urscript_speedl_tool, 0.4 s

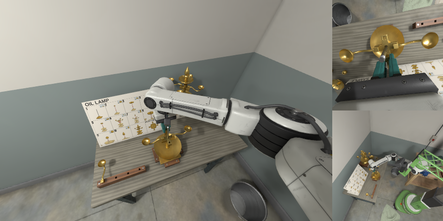R -1 478 314, 5 99 -15, -95 0 -33, 13. Base. Head 10 47. Camera 689, 0 73 68, 100 0 0

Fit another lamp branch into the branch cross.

speedl(in_tool([-0.003, -0.001, 0.014, 0.01, -0.02, 0.00]), a=5)
rq_move(255)
set_base([0.000, 0.000, 0.000])
set_head([0.00, 0.00])
